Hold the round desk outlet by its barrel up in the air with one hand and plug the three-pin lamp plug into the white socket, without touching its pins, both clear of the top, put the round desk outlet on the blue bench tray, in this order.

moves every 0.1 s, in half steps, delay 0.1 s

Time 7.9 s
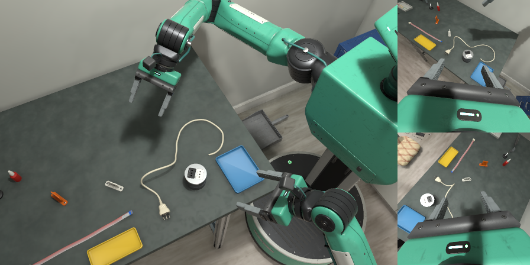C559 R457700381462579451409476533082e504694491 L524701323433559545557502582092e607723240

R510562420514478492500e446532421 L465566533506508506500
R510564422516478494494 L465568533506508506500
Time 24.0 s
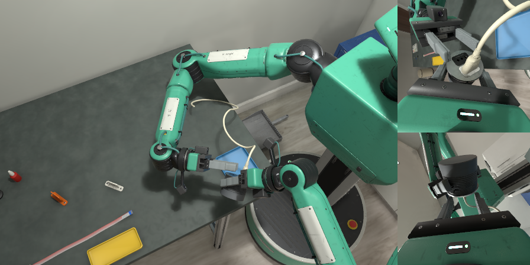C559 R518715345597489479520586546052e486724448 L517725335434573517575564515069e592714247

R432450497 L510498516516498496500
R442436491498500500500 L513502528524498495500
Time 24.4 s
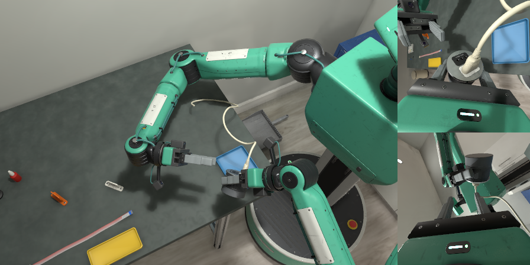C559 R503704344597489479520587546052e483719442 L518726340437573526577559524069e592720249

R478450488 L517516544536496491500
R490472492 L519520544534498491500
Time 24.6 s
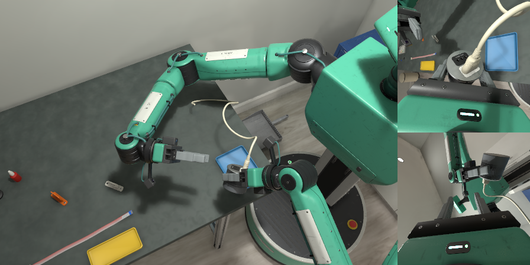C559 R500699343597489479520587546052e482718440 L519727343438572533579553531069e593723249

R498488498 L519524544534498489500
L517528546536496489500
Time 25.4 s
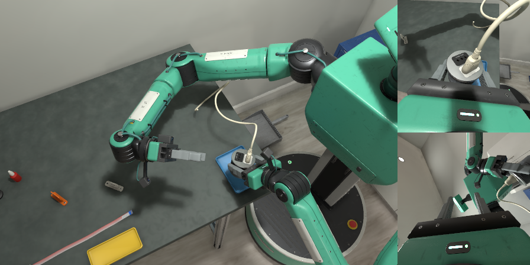C559 R498695342597489479520587546052e482717438 L526743363447554565582515555069e607755261

L511550528530496491500
L512552520518498494500
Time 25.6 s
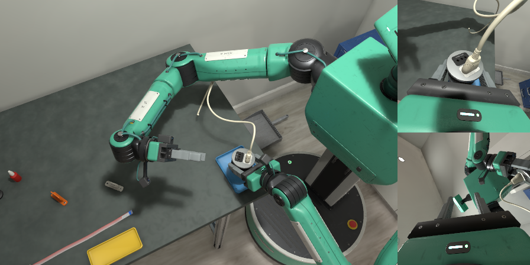C559 R498695342597489479520587546052e482717438 L527749366447547571582505558069e613762265

L510552514508500498500
L506544508
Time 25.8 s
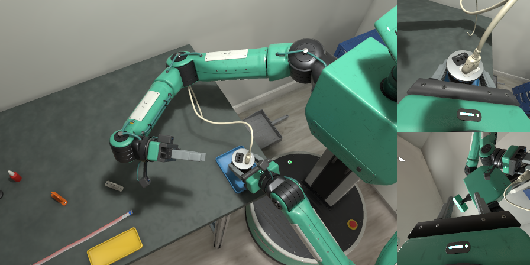C559 R498695342597489479520587546052e482717438 L528755369448544573581500558069e616765267

L502532504
L502520502
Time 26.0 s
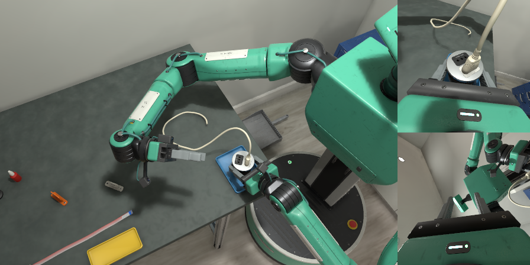C559 R498695342597489479520587546052e482717438 L528759369448544573582500558069e618767267

L504512502
L504504500
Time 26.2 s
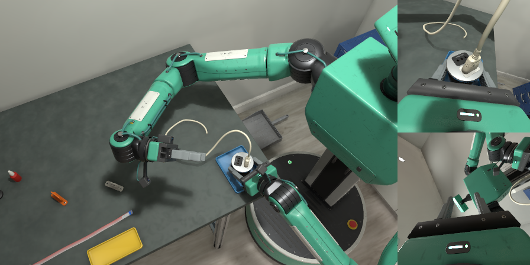C559 R498695342597489479520587546052e482717438 L528761369448544573582500558069e619767267

hold
hold
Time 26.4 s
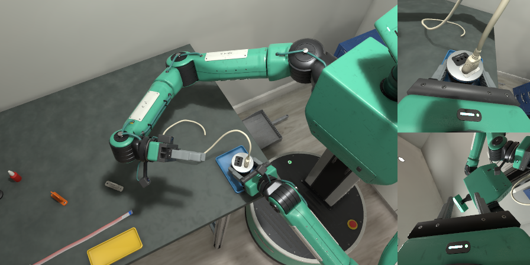C559 R498695342597489479520587546052e482717438 L528762370448544573582500558069e619767268

hold
hold
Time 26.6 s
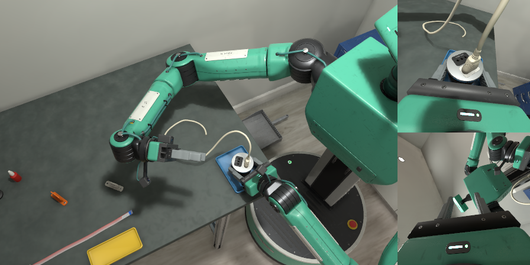C559 R498695342597489479520587546052e482717438 L528762370448544573582500558069e619767268

hold
hold
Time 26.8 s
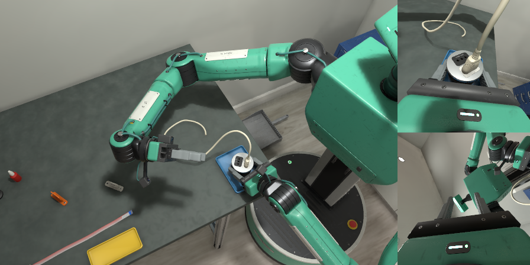C559 R498695342597489479520587546052e482717438 L528762370448544573582500558069e619767268

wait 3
L502500500500500500519
hold
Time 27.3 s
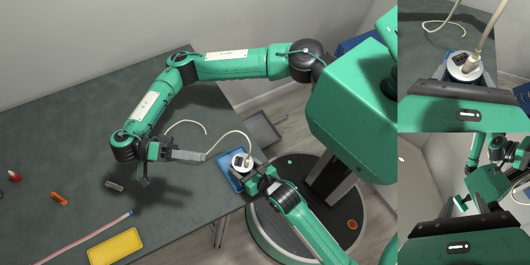C559 R498695342597489479520587546052e482717438 L528762370448544573582500558069e619767268

hold
L502498500500500502500
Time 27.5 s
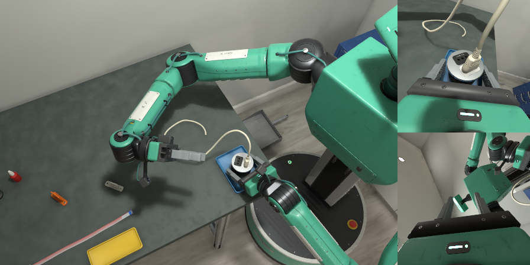C559 R498695342597489479520587546052e482717438 L528762369448544573582500558088e619767268

L508492492
L518482478
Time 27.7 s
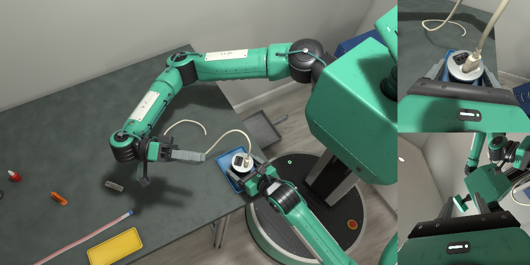C559 R498695342597489479520587546052e482717438 L528762369448544573582500558088e619767267

L531468463
L541454449
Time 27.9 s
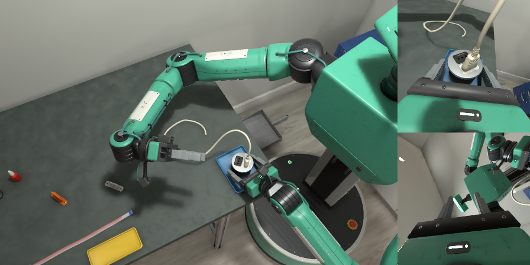C559 R498695342597489479520587546052e482717438 L529761367448544573582500558088e620767266

L541452447
L533460459
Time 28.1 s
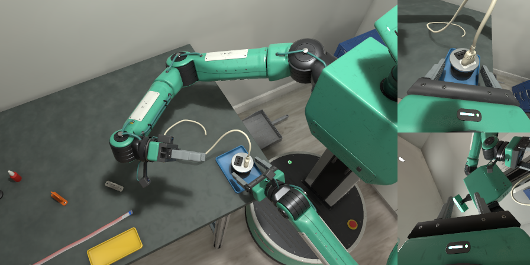C559 R498695342597489479520587546052e482717438 L535754360448544573581500558088e626763258

L521472474
hold
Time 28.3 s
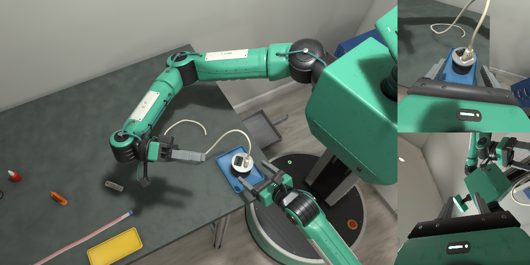C559 R498695342597489479520587546052e482717438 L537751357448544573581500558088e627761256

hold
hold
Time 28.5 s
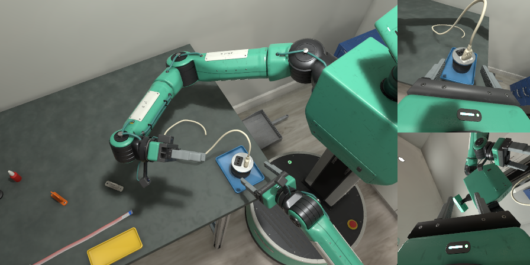C559 R498695342597489479520587546052e482717438 L538750356448544573581500558088e627760255

hold
hold
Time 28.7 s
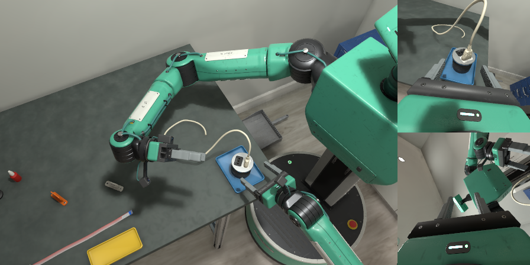C559 R498695342597489479520587546052e482717438 L538750356448544573581500558088e627760255

hold
hold
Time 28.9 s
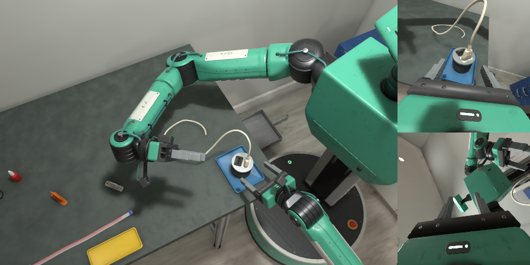C559 R498695342597489479520587546052e482717438 L538750356448544573581500558088e627760255

hold
hold
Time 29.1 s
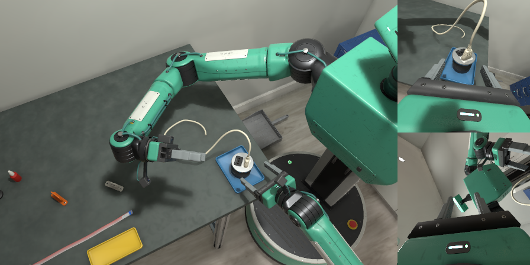C559 R498695342597489479520587546052e482717438 L538750356448544573582500558088e627760255

hold
hold
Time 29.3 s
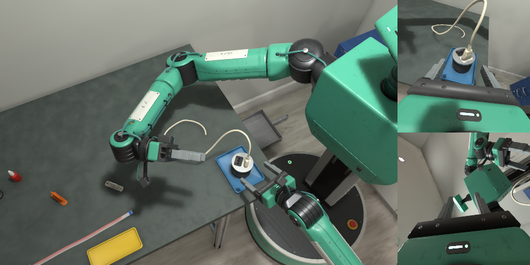C559 R498695342597489479520587546052e482717438 L538750356448544573581500558088e627760255

done
